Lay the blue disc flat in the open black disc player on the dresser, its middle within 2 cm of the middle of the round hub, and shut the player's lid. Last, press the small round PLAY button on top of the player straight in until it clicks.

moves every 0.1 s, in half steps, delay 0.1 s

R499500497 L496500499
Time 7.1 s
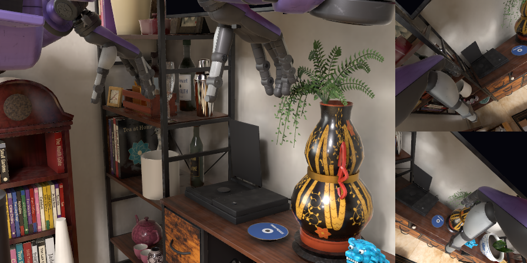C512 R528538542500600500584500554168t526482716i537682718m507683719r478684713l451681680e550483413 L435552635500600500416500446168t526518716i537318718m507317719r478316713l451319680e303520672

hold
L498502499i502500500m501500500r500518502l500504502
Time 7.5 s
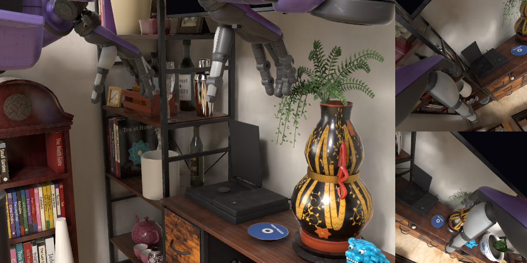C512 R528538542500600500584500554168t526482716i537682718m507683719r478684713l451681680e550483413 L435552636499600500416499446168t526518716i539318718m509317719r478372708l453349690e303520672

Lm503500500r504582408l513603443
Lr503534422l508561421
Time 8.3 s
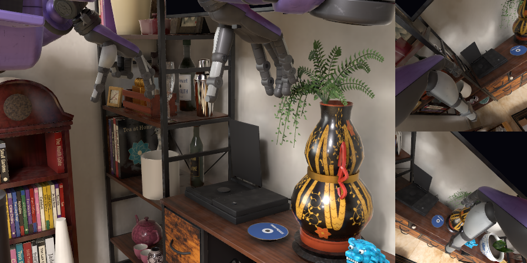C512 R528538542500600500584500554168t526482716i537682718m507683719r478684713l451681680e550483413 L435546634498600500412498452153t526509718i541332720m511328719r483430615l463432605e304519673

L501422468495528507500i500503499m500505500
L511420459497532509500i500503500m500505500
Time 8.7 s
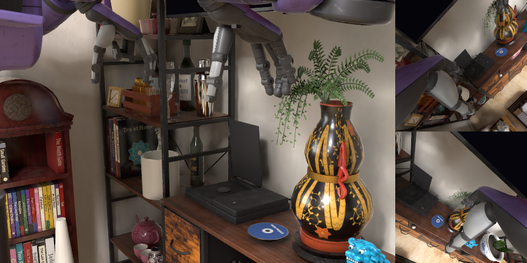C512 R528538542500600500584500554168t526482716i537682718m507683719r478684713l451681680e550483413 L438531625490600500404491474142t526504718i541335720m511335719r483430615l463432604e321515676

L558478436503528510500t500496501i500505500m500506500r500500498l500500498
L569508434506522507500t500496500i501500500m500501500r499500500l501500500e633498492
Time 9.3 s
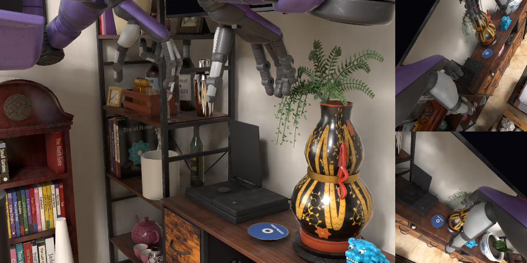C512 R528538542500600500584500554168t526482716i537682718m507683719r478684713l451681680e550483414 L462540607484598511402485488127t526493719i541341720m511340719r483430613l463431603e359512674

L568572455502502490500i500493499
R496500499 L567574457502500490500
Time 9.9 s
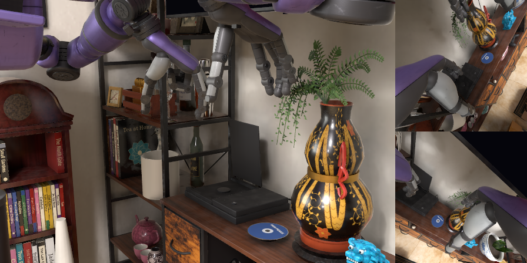C512 R528538542500600500584500554168t526482716i537682718m507683719r478684713l451681680e550483414 L485565595487598515402490485140t526501718i541335719m511335719r483430615l462432605e376527661

L561580463502498488500e524540464
L561582463500496487500e520540465
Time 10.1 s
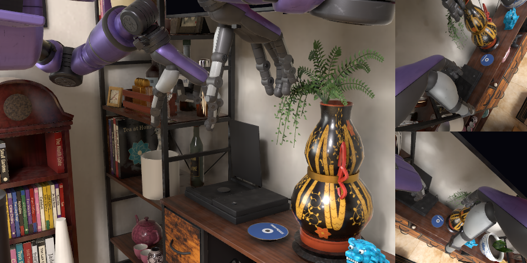C512 R528538542500600500584500554168t526482716i537682718m507683719r478684713l451681680e550483414 L490571592488598516402491484140t526501718i541335719m511335719r483430615l462432605e381531657

L560582465499496487500e516544461
L557584466499496487500e512552455
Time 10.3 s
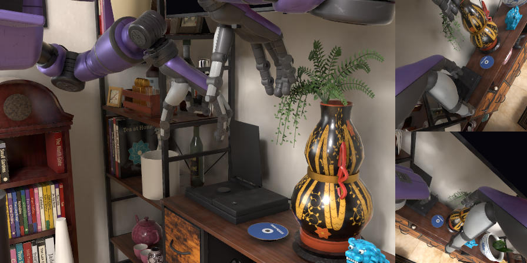C512 R528538542500600500584500554168t526482716i537682718m507683719r478684713l451681680e550483414 L497580588490598515402493483140t526501718i541335719m511335719r483430615l462432605e384535652

L557584466499496485500e509560448
L558584464499496485500
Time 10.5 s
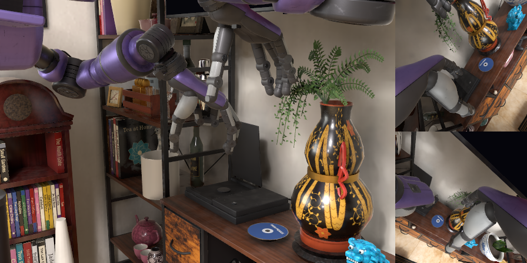C512 R528538542500600500584500554168t526482716i537682718m507683719r478684713l451681680e550483413 L506591584493599515402496481140t526501718i541335719m511335719r483430615l462432605e386541646

L556584463499496485500
L556584465497496484500
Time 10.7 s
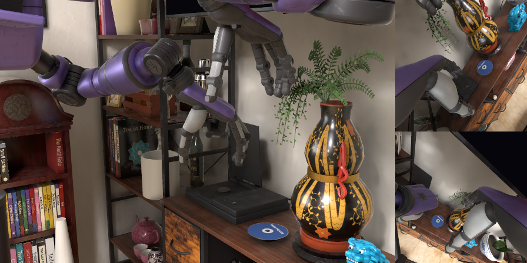C512 R528538542500600500584500554168t526482716i537682718m507683719r478684713l451681680e550483414 L511598581495599515402498479140t526501718i541335719m511335719r483430615l462432605e388546640

L553584466495498483500
L552586464494498483500e501536462
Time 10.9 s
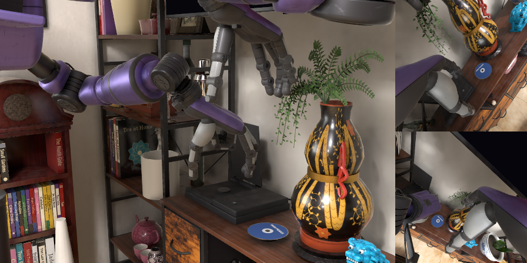C512 R528538542500600500584500554168t526482716i537682718m507683719r478684713l451681680e550483413 L518607577498599514402501478140t526501718i541335719m511335719r483430615l462432605e389551635

L552584464494498481500e499534461
L549580465492500480500e496534460
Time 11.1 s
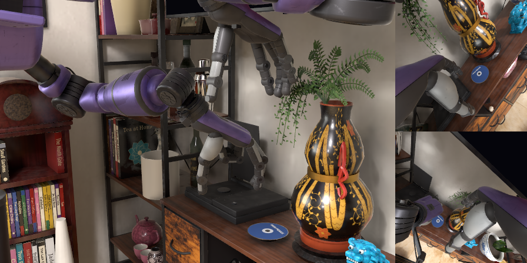C512 R528538542500600500584500554168t526482716i537682718m507683719r478684713l451681680e550483413 L524616573502599512403504477140t526501718i541335719m511335719r483430615l462432605e390554630

L544574467490502481500e492534463
L533560474492500482500e491528473
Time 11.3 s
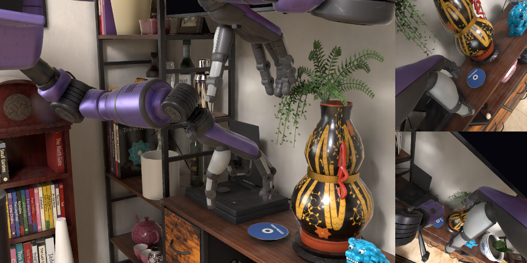C512 R528538542500600500584500554168t526482716i537682718m507683719r478684713l451681680e550483413 L531626568507599508403508478140t526501718i541335719m511335719r483430615l462432605e390557626

L520540482493500485500
L508522490
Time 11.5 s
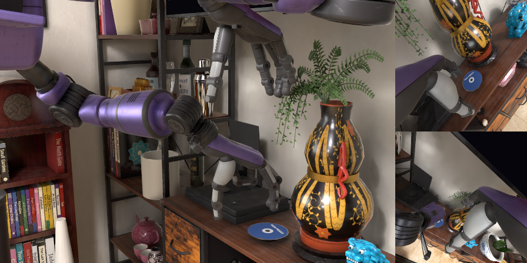C512 R528538542500600500584500554168t526482716i537682718m507683719r478684713l451681680e550483413 L533629566510599506403511478140t526501718i541335719m511335719r483430615l462432605e390559624

L501510496
hold
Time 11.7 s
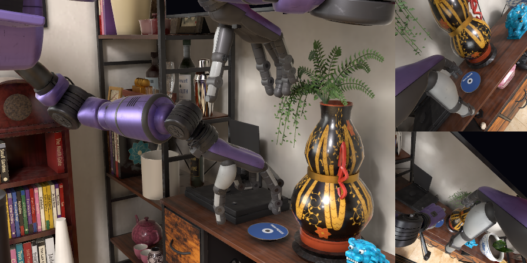C512 R528538542500600500584500554168t526482716i537682718m507683719r478684713l451681680e550483413 L534630566511599506403512478140t526501718i541335719m511335719r483430615l462432605e389560623

L497502501500500496500
hold
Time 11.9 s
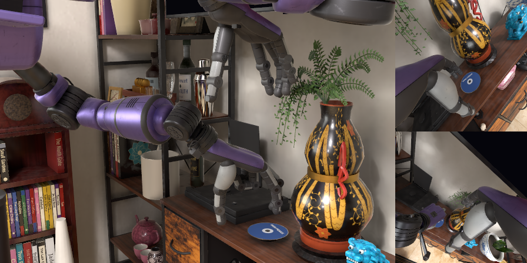C512 R528538542500600500584500554168t526482716i537682718m507683719r478684713l451681680e550483413 L534630566512599506403513478140t526501718i541335719m511335719r483430615l462432605e388560623

hold
L506506496496500500500
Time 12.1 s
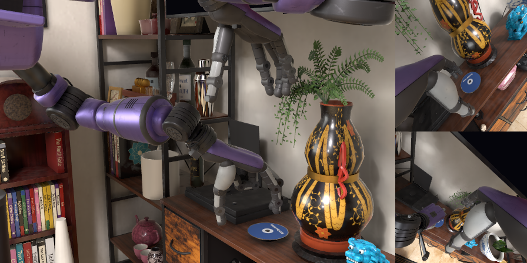C512 R528538542500600500584500554168t526482716i537682718m507683719r478684713l451681680e550483413 L534630566513599505403514478140t526501718i541335719m511335719r483430615l462432605e388561624

L521512495490498503500
L536520494487496506500
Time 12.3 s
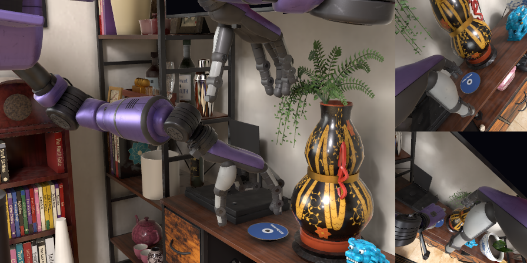C512 R528538542500600500584500554168t526482716i537682718m507683719r478684713l451681680e550483413 L537632565511599501403511476140t526501718i541335719m511335719r483430615l462432605e389560622

L545528493483494506500
L543532493483494505500
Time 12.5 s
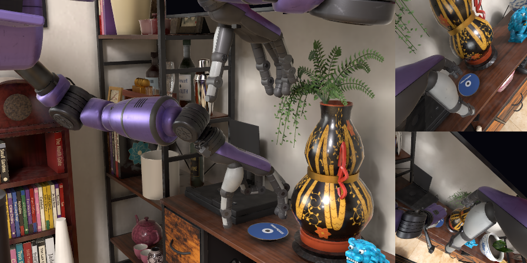C512 R528538542500600500584500554168t526482716i537682718m507683719r478684713l451681680e550483413 L542636564506600494404505474140t526501718i541335719m511335719r483430615l462432605e394560619

L534530495487494501500
L521526495490494498500
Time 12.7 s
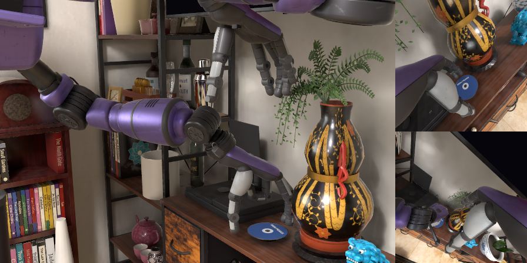C512 R528538542500600500584500554168t526482716i537682718m507683719r478684713l451681680e550483413 L545638564504599491404501473140t526501718i541335719m511335719r483430615l462432605e397559616

L512524496493496495500
L504516500498496495500
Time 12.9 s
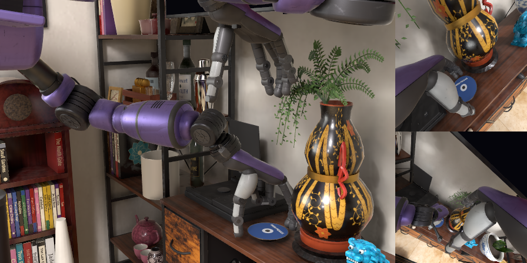C512 R528538542500600500584500554168t526482716i537682718m507683719r478684713l451681680e550483413 L547642563504599487404500471140t526501718i541335719m511335719r483430615l462432605e398559614

hold
hold
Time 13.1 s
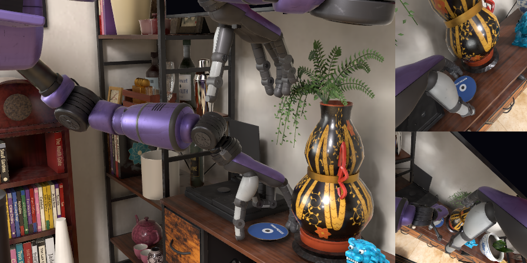C512 R528538542500600500584500554168t526482716i537682718m507683719r478684713l451681680e550483413 L547642563506599487405502470140t526501718i541335719m511335719r483430615l462432605e397560614

hold
hold
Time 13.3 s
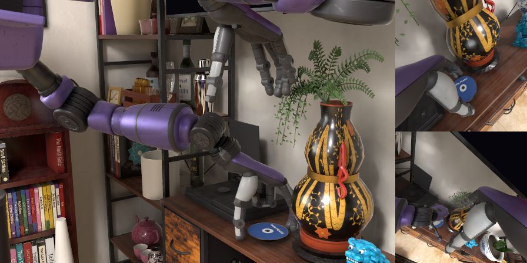C512 R528538542500600500584500554168t526482716i537682718m507683719r478684713l451681680e550483413 L547642563506599487405502470140t526501718i541335719m511335719r483430615l462432605e397561614

hold
hold
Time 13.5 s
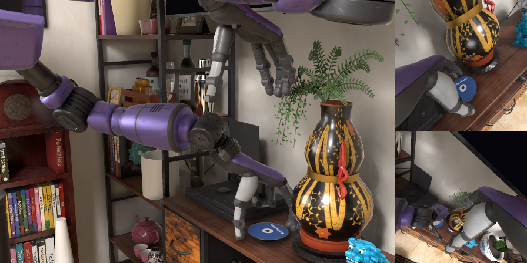C512 R528538542500600500584500554168t526482716i537682718m507683719r478684713l451681680e550483413 L547642563506599487405502470140t526501718i541335719m511335719r483430615l462432605e397561614

L496502499
hold
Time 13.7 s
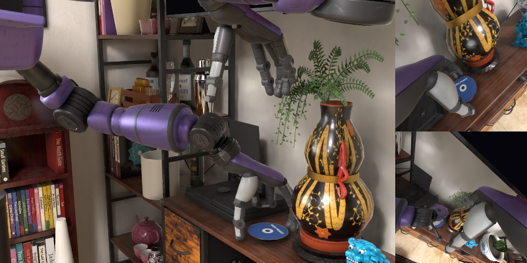C512 R528538542500600500584500554168t526482716i537682718m507683719r478684713l451681680e550483413 L547642563506599487405502470140t526501718i541335719m511335719r483430615l462432605e397561614

hold
hold
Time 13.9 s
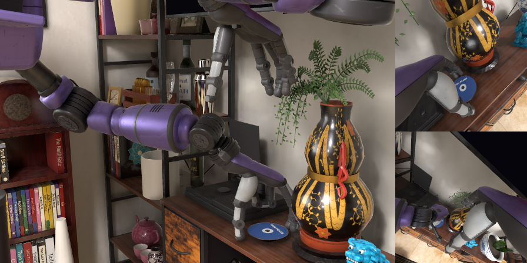C512 R528538542500600500584500554168t526482716i537682718m507683719r478684713l451681680e550483413 L547642563506599487405502470140t526501718i541335719m511335719r483430615l462432605e397561614

L499504497
hold
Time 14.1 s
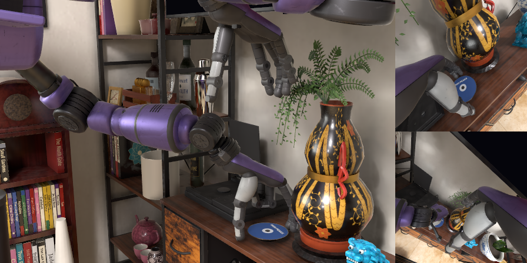C512 R528538542500600500584500554168t526482716i537682718m507683719r478684713l451681680e550483413 L547642563506599487405502470140t526501718i541335719m511335719r483430615l462432605e397561614

L496504499
hold
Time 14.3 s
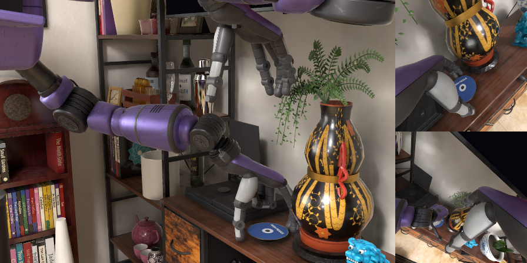C512 R528538542500600500584500554168t526482716i537682718m507683719r478684713l451681680e550483413 L547642563506599487405502470140t526501718i541335719m511335719r483430615l462432605e397561614

hold
hold
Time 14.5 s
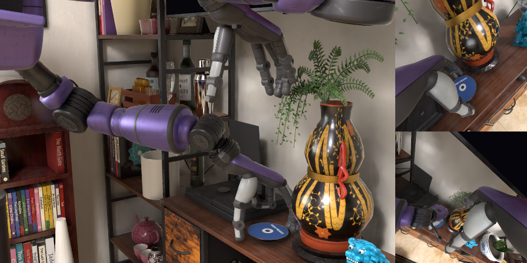C512 R528538542500600500584500554168t526482716i537682718m507683719r478684713l451681680e550483413 L547643563506599487405502470140t526501718i541335719m511335719r483430615l462432605e396561614

L499502497
L499506497
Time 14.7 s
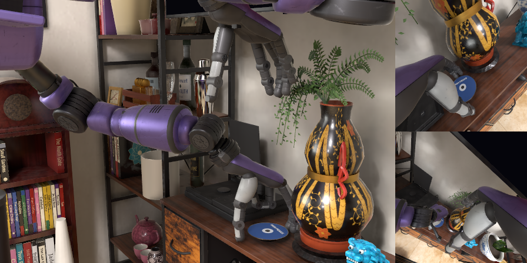C512 R528538542500600500584500554168t526482716i537682718m507683719r478684713l451681680e550483413 L547643563506599487405502470140t526501718i541335719m511335719r483430615l462432605e397561614

hold
hold
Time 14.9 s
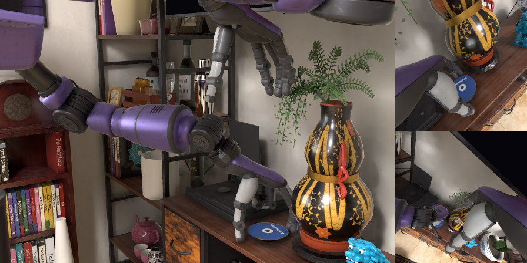C512 R528538542500600500584500554168t526482716i537682718m507683719r478684713l451681680e550483413 L547643563506599488405502470140t526501718i541335719m511335719r483430615l462432605e397561614

L498502499t500497500i500505500m500505500
L500500500t500492500i500510500m500509500
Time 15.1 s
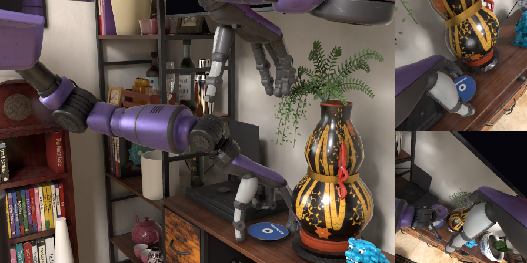C512 R528538542500600500584500554168t526482716i537682718m507683719r478684713l451681680e550483413 L547643563506599488405502470138t526500718i541337719m511336719r483430615l462432605e397561614

Lt500489500i500513500m500512500
Lt500490500i500511500m500512500
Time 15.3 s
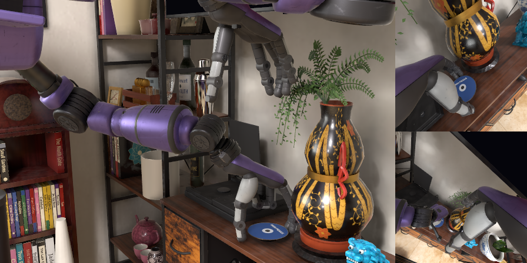C512 R528538542500600500584500554168t526482716i537682718m507683719r478684713l451681680e550483413 L547643563506599487405502470119t527492718i541348719m511346719r483430615l462432605e397561614

Lt500490500i500506500m500505500
Lt500502500i500501500m501500500
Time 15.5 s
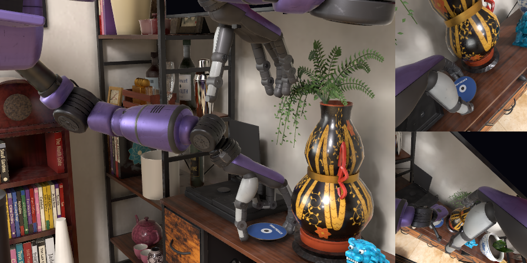C512 R528538542500600500584500554168t526482716i537682718m507683719r478684713l451681680e550483413 L547643563506599487405502470114t526489718i541349719m511349719r483430615l462432605e397561614

Lt500501500i500501500m500499500r500500498l501500498
Li500502500r500499496l501499496
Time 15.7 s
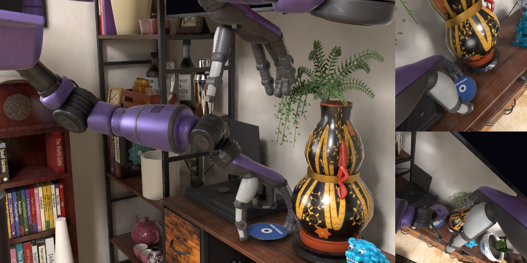C512 R528538542500600500584500554168t526482716i537682718m507683719r478684713l451681680e550483413 L547643563506599487405502470116t526491718i541349719m511349719r483430615l463432604e397561614

Lt500498500m500501500r500499496l501499496
Lr500499497l500499497
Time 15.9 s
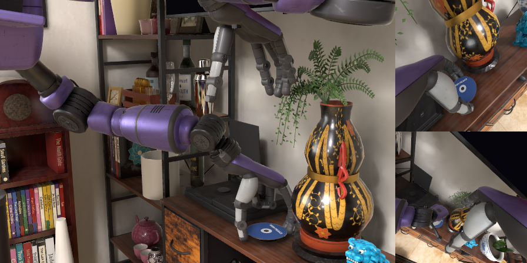C512 R528538542500600500584500554168t526482716i537682718m507683719r478684713l451681680e550483413 L547643563506599487405502470116t526491718i541350719m511349719r483429611l463431601e397561614

Lr500500498
Li500502500m500501500
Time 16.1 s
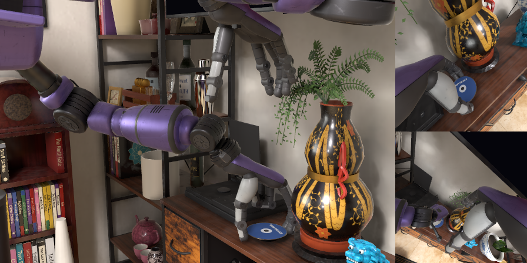C512 R528538542500600500584500554168t526482716i537682718m507683719r478684713l451681680e550483413 L547643563506599487405502470116t526491718i541350719m511349719r483429610l462430600e397561614

L498498499l501500499
L495486509r500499499e516482508
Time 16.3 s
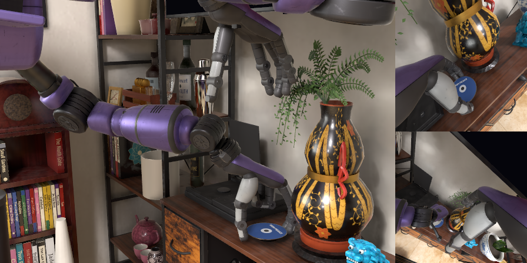C512 R528538542500600500584500554168t526482716i537682718m507683719r478684713l451681680e550483413 L547642563506599487405502470115t526491718i542350719m511350719r483429610l463430599e397561614

L490472522500496500500e510482519
L480458542500486500500e501488522
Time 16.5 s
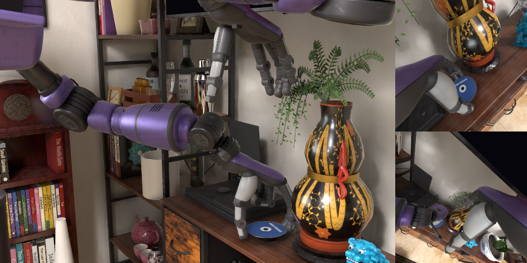C512 R528538542500600500584500554168t526482716i537682718m507683719r478684713l451681680e550483413 L546638566507599488406503467115t526491718i542350719m511350719r483429609l463430599e396560616

L471456562501476503500e492492523
L466462575501470503500e490492522
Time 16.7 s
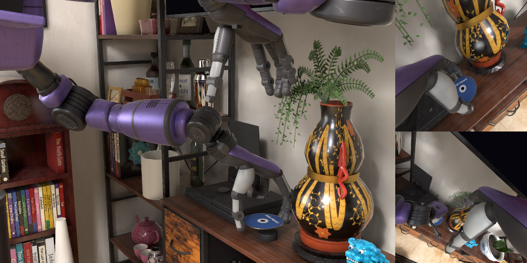C512 R528538542500600500584500554168t526482716i537682718m507683719r478684713l451681680e550483413 L543633574509599489410504457115t526491718i542350719m511350719r483429609l463430599e393560619

L464474585500468504500
L464484591502468505500
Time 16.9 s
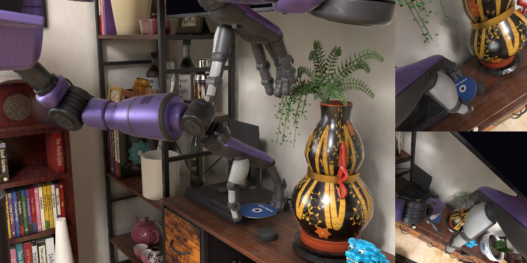C512 R528538542500600500584500554168t526482716i537682718m507683719r478684713l451681680e550483413 L540631581510599490414504449115t526491718i542350719m511350719r483429609l463430599e389561622

L465488596502470505500
L466490598502470507500e502486518
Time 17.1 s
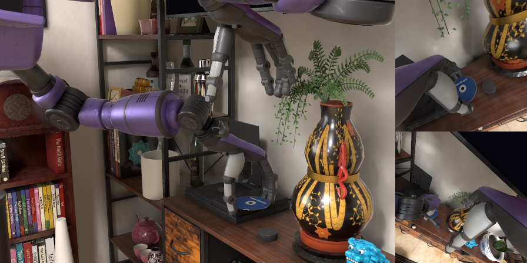C512 R528538542500600500584500554168t526482716i537682718m507683719r478684713l451681680e550483413 L535629595511599491423503436115t526491718i542350719m511350719r483429609l463430599e385562624

L466490598504470508500e506484517
L468492599504468506500e508486512
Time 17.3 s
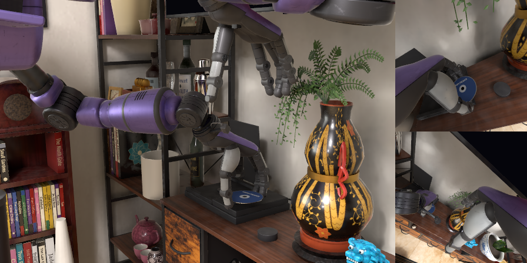C512 R528538542500600500584500554168t526482716i537682718m507683719r478684713l451681680e550483413 L532627606511599493431502428115t526491718i542350719m511350719r483429609l463430599e383561627

L468496597504466506500e510488508
L470498593504466506500e516488504
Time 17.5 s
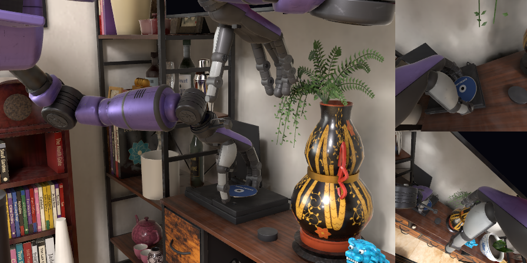C512 R528538542500600500584500554168t526482716i537682718m507683719r478684713l451681680e550483413 L529627616511599495441502419115t526491718i542350719m511350719r483429609l463430599e381561629

L470500591504466506500e522488499
L474500588502466505500e525488495
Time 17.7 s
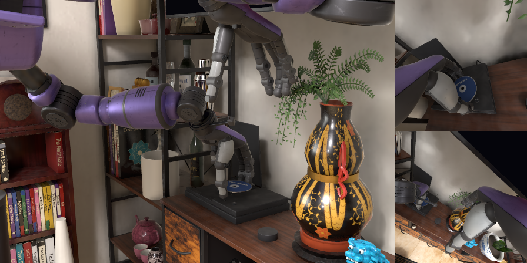C512 R528538542500600500584500554168t526482716i537682718m507683719r478684713l451681680e550483413 L527627624510599496449501414115t526491718i542350719m511350719r483429609l463430599e381560630

L475502585502466505500t501498500e528488493
L475502580505470504500e527486495
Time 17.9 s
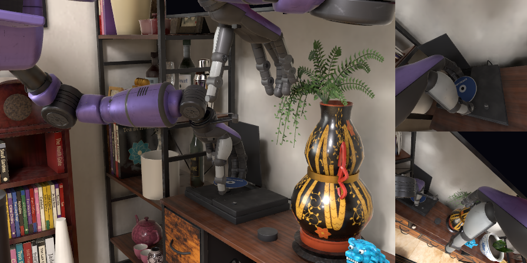C512 R528538542500600500584500554168t526482716i537682718m507683719r478684713l451681680e550483413 L524627633509599496461500408115t526491718i542350719m511350719r483429609l463430599e381560630

L477502575506476502500e523486500
L482502560504484501500e520486503
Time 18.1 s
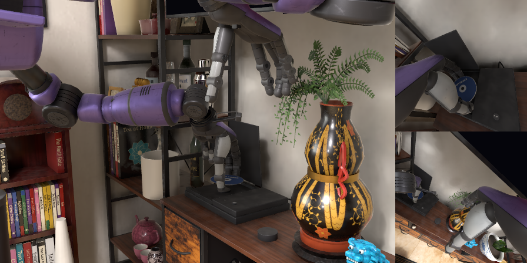C512 R528538542500600500584500554168t526482716i537682718m507683719r478684713l451681680e550483413 L522627642509600498470501405115t527491718i542350719m511350719r483429609l463430599e381559631

L486502538
L491500518
